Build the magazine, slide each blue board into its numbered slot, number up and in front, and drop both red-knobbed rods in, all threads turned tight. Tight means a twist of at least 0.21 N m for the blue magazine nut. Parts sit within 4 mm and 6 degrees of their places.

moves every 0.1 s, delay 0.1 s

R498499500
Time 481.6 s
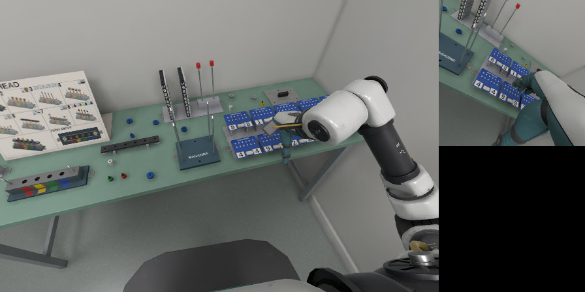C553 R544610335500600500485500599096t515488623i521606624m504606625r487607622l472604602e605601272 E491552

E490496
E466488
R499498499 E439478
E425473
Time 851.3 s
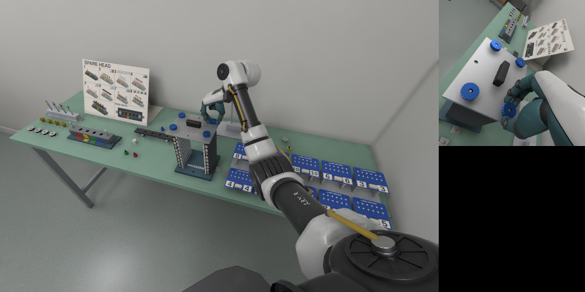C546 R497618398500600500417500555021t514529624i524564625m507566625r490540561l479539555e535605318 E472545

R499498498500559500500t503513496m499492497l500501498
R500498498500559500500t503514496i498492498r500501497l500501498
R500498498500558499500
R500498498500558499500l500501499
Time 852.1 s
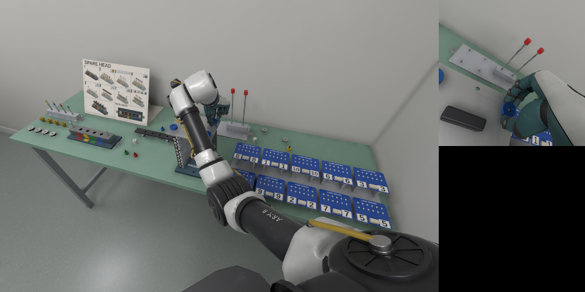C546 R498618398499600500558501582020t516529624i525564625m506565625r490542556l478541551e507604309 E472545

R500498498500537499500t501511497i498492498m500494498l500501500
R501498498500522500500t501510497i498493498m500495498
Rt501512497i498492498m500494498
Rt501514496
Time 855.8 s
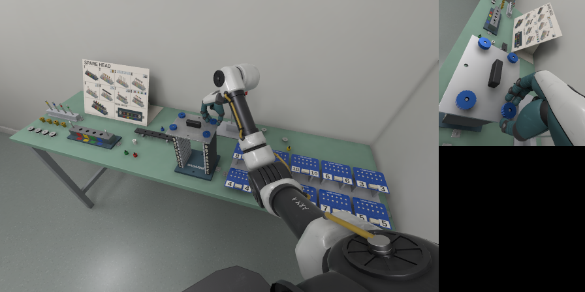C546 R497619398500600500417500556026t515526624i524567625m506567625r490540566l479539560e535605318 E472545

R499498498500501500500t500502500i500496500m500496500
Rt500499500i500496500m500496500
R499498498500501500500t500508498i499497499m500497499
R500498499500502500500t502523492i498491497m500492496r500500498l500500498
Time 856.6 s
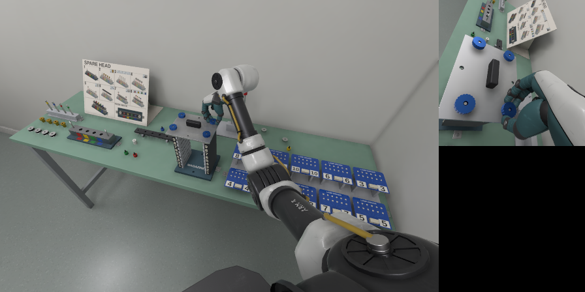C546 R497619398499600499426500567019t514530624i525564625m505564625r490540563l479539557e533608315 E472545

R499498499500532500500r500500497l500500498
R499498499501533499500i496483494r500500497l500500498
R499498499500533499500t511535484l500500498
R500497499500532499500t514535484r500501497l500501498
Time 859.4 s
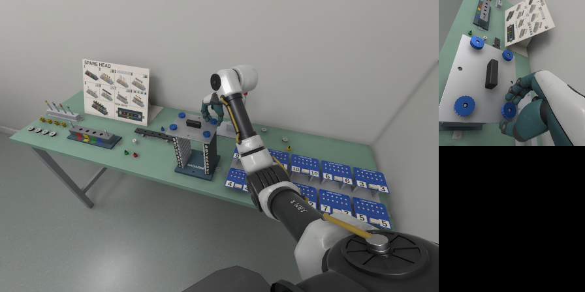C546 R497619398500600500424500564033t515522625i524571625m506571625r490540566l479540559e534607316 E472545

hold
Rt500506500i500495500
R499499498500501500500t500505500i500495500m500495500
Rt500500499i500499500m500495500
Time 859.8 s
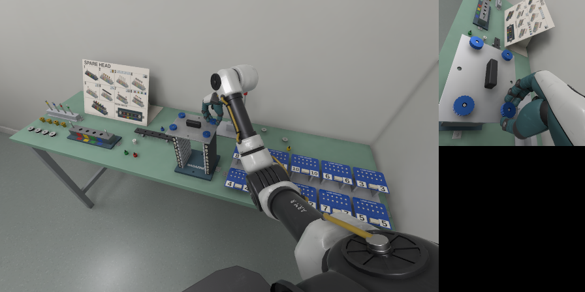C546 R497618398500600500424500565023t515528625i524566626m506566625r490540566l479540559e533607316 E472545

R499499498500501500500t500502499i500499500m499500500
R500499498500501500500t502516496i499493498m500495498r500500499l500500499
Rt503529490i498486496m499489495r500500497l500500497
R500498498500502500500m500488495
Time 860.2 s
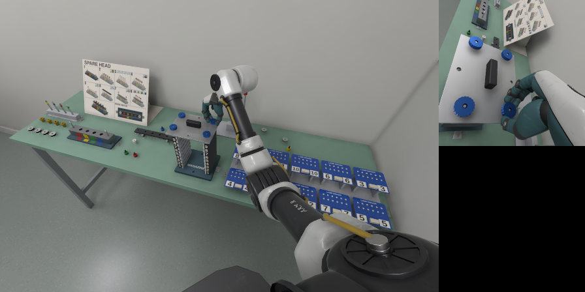C546 R498619398500600500425500566020t515530624i524565626m506565625r490540565l479540558e533607316 E472545

R499498499500506500500t503528489i497485495m499486494r500500497
R499498499500511500500i497484495m500486494r500500497l501501498
R499498499500516500500t504528489l501501498
R499498499501520500500t505531487i497483494m500485493r500500497l501501498
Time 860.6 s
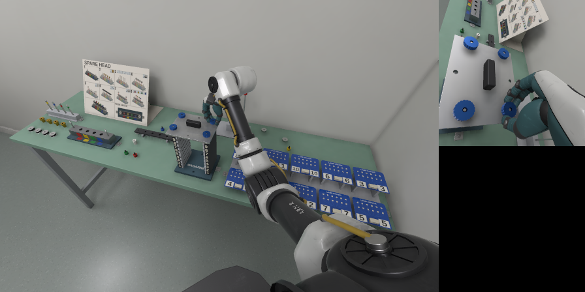C546 R497619398500600499434500575019t513530624i524564626m506565625r490540561l479540555e532609314 E472545

R499498499501519500500r500501497l500500498
R499498499500515500500t506534485i497483493m499484492l500500498
R500498499t507537483i497481493m499482492r500501497l500500498
R500498499500503499500l500501498
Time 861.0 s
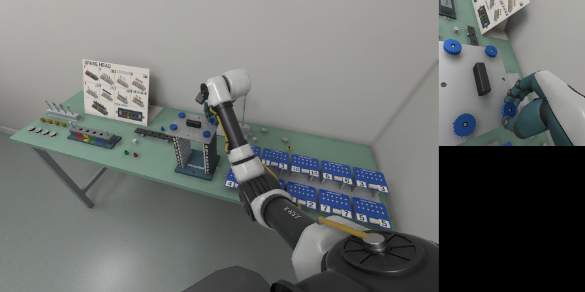C546 R497619398499600500451500587019t513530624i524563625m506565625r490541558l479541553e528610312 E472545

Rr500501498
Rr500501499
hold
R500498499500502500500
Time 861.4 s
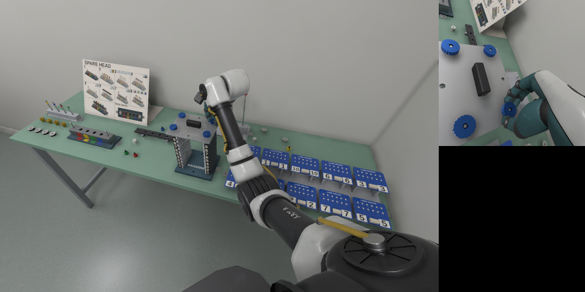C546 R497619398500600500451500587019t513530624i524564625m506565625r490542556l478542551e528610312 E472545

R500498499500506500500t508536483r499502499
R500498499500510500500
R499498499501514500500
R499498499501515500500
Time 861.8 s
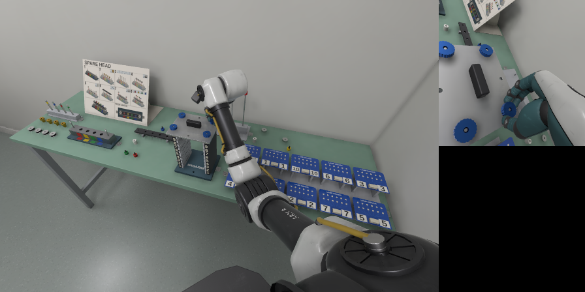C546 R497619398500600500462500593019t513530624i524563625m506565625r489543556l478542551e525611311 E472545

R500498499500513500500
R500498499500509500500
R500498499500505500500
hold
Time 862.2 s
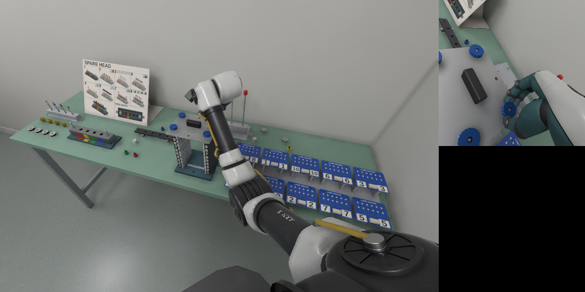C546 R498619398499600500475500597018t512531624i525563625m506564625r489543556l478542551e523612310 E472545

Rt511536483i496481492
hold
hold
R499498499500504500500
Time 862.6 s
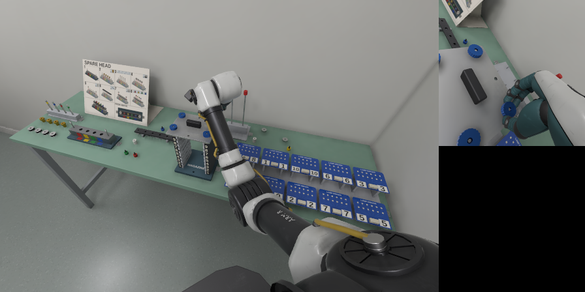C546 R498619398499600500475500597018t513531624i525563625m506564625r489543556l478542551e523611310 E472545

R499498499500508500500
R499498499500513500500
R499498499500515500500t512537483
R500498499500514499500
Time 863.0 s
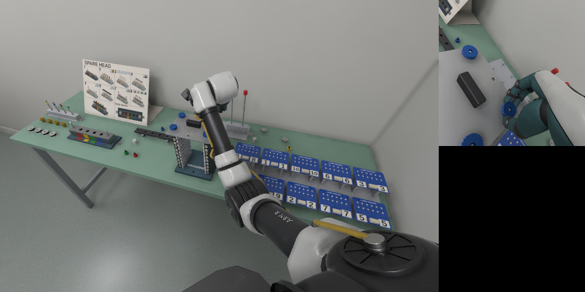C546 R497619398499600500489500599018t512531624i525563625m506564625r489543556l478542551e519611309 E472545

R500498499500511499500
R500498499500507500500
hold
Rt514537482i496480492
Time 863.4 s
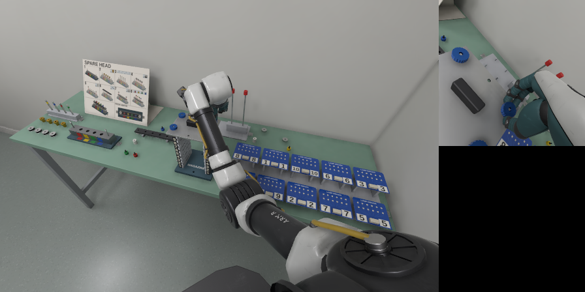C546 R498619398499600500499500600018t512530624i525563625m506564625r489543556l478542551e518611308 E472545

hold
hold
R499498498500506500500
R498498498500511500500
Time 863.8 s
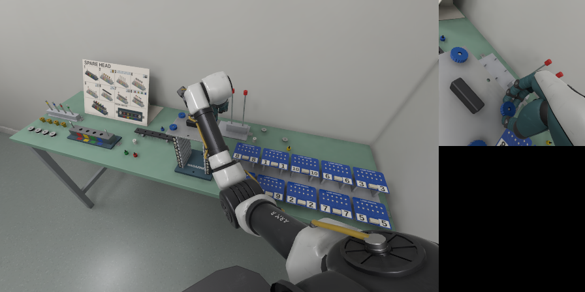C546 R498619398499600500502500600018t514530624i526563625m506563625r489543556l478542551e517611308 E472545

R498498499500514500500
R499498499500514500500t514537482
hold
R499498499501504499500t515537482i494479491
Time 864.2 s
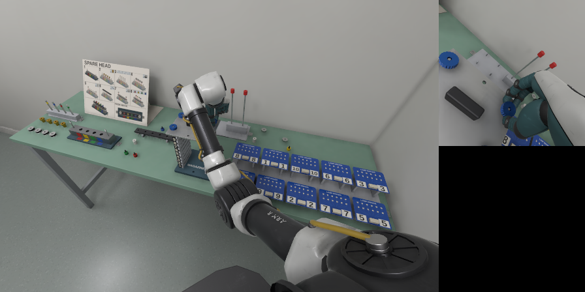C545 R498619398499600500518500598018t512531624i527563625m506564625r489543556l478542551e514610308 E472545

hold
R499498499500501500500
hold
hold
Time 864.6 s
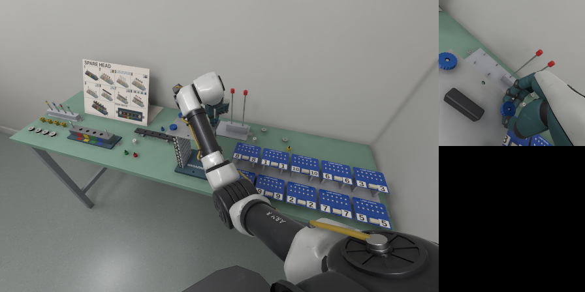C546 R498619398500600500518500598018t513530624i527563625m506563625r489543556l478542551e513610308 E472545

R499498499500506500500
R499498499500511500500t515537482
R498498499500514500500
R499498499500514500500
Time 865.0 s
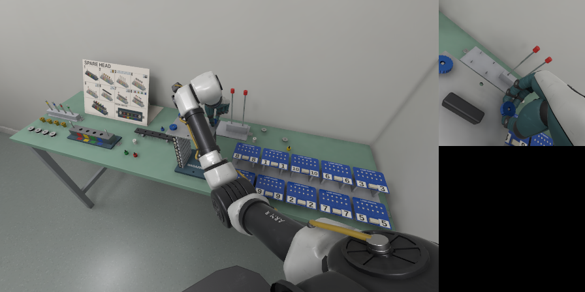C545 R498619398500600500529500596018t514530624i527563625m506563625r489543556l478542551e512609308 E472545

R499498499
Rt501533484m499482491
R501497494500501500500t489512495i496485495m499484493
Rt489511495i497486495
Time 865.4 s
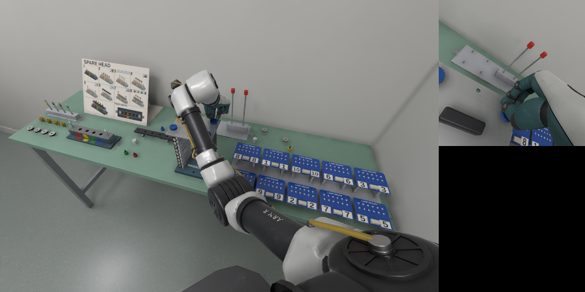C546 R498619398499600500537500593000t531554615i524558624m505558623r489543556l478542551e511608306 E472545

Rt489512494i497485494
Rt492507496i498487495m501489495r500500501
Rt489491503i499498498m501499498l501499503
Rt487472508i501510501m501511501r500499505l501498507
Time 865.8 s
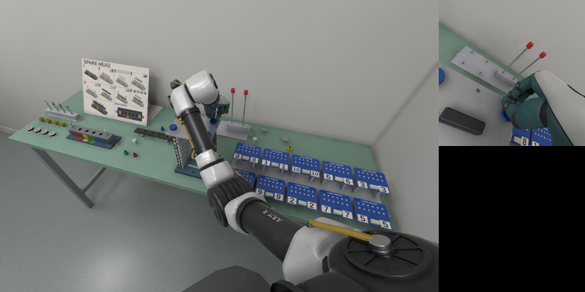C546 R498618398499600501537499593000t530555615i523559625m506559624r490543557l478541552e511608306 E472545

R499499493t486466509i501514501m501514501r500498505l501498505
Rt487461509i501514501m501513501r500498504l500499503
Rt485461506i500508500m501507501r500500502l500500502
Rt488467503i500502500m500502501r500500502l500500502
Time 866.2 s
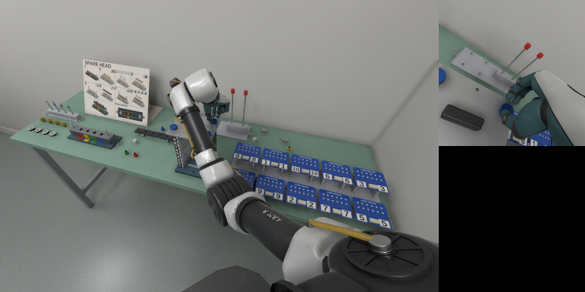C545 R497618398499600500537500593039t516521624i524574625m507574625r490541562l478539557e510608309 E472545

Rt497494500m500499500r500500502
R500495500t503508500r500500502l500500501
R500489498t505512500r500500502l501500501
R499481497
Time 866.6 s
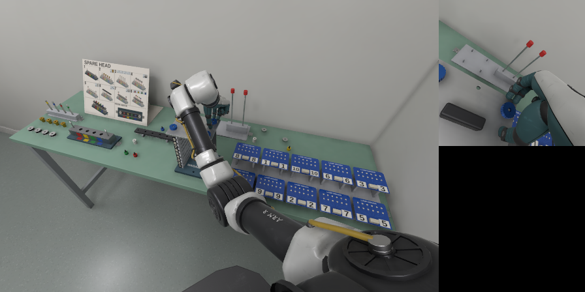C546 R498617398500600500537500593042t514517624i524574625m507573625r490541564l478539559e510607308 E472545

R499476497500499500500r500499501
R499476497500495500500r500499501
R499481497500488500500t500501500
R499488495500483500500
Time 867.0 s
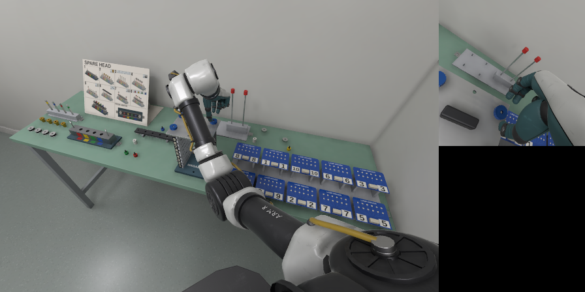C546 R497609398500600500530500595039t515520624i524574625m507573625r490540565l479539559e510605310 E472545

R499492493500480500500
R498494492500480500500
R497494491500480500500
R497494491500480500500
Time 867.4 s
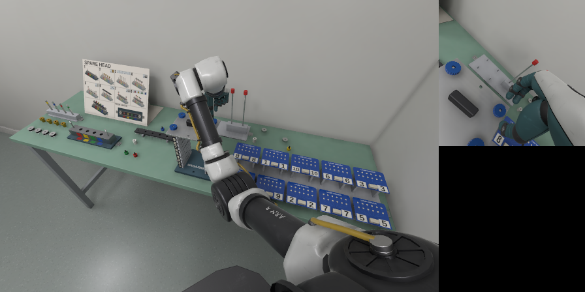C546 R497607395500600500503500600038t515520624i524574625m507573625r490540566l479539559e513607310 E472545

R497495491500480500500
R498496491500480500500
R497497490500481500500
R497497489500480500500
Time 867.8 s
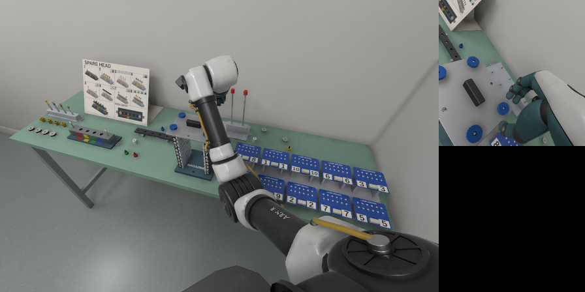C546 R496606392500600500476500597038t515520624i524574625m507573625r490540566l479539559e518609311 E472545

R497497489500480500500
R497498489500480500500
R497498490500481501500
R496499490500480501500
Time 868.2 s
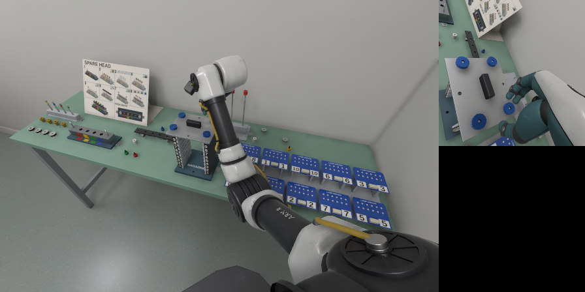C546 R495606388500600500450500587038t515520624i524574625m507573625r490540566l479539559e523610311 E472545

R497499490500480500500
R496501489500480500500
R497501489500481500500
R497502490500481500500
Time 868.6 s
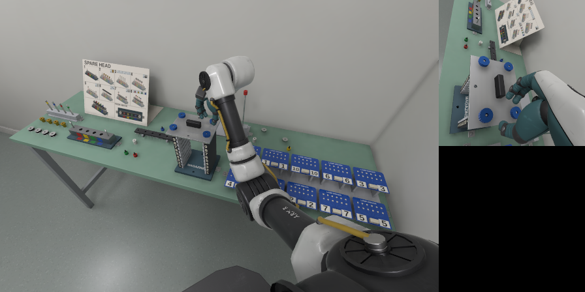C546 R493607385500600500428500570038t515520624i524574625m507573625r490540566l479539559e529610312 E472545

R497502491500480500500
R497502491500480501500
R497503492500480501500
R497505492500481500500
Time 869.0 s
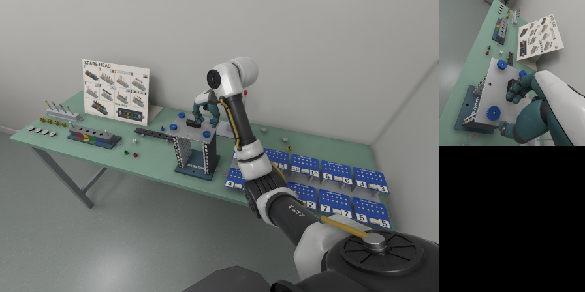C546 R492609382500600500412500548038t515520624i524574625m507573625r490540566l479539559e533610314 E472545

R498506493500481500500
R498509494500485500500
R499514497500492500500
R499517498500497500500
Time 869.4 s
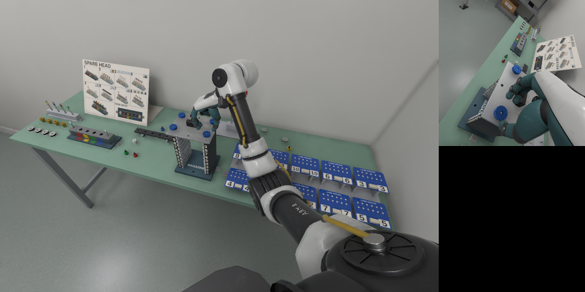C546 R492613380500600500404500529038t515520624i524574625m507573625r490540566l479539559e535610314 E472545

R499515498
R499511498
hold
hold
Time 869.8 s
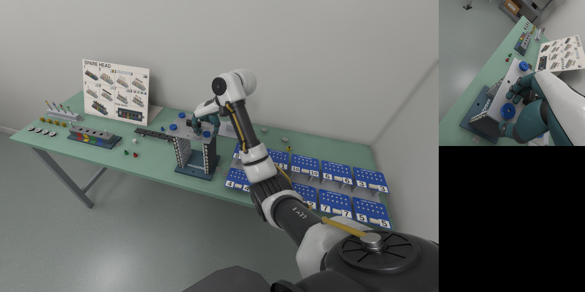C546 R492618380500600500404500528038t515520624i524574625m507573625r490540566l479539559e536612312 E472545

hold
Rt500504500i500495500m500495500
R500498499500501500500
Rt500504500i500495500m500495500
R500498499500501500500t500504500i500495500m500495500
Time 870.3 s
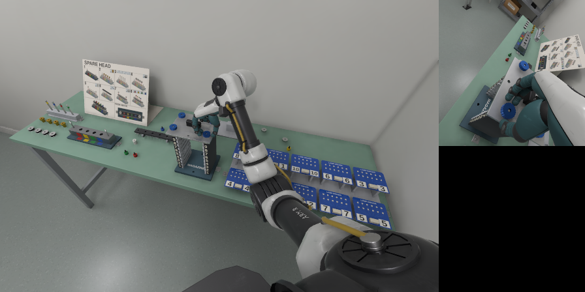C546 R492618380500600500404500529030t515524624i524569625m507568625r490540566l479539559e536612312 E472545

R500499499500501500500i500495500m500495500
Rt500504500i500495500m500495500
R500499499500501500500t500504500i500494500m499500500
R500498499500502500500t500499500i500499500m500499500
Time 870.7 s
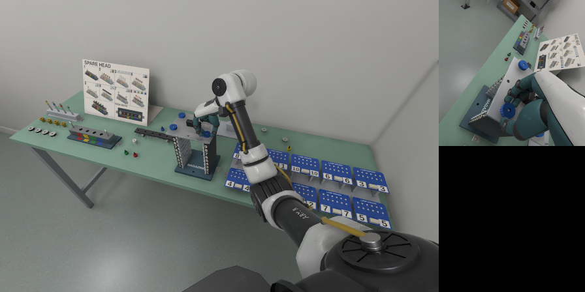C546 R492618380500600500405500530023t515527624i524564626m506565626r490540566l479539559e536612312 E472545

R500498499500506500500t501513496i499493497m500493497r500500499l500500499
R500499499500511500500t502526491i498487495m500486494r500500497l500500497
R500499498500516500500i498486495
R500498498500520500500t503525492m499487495r500500497
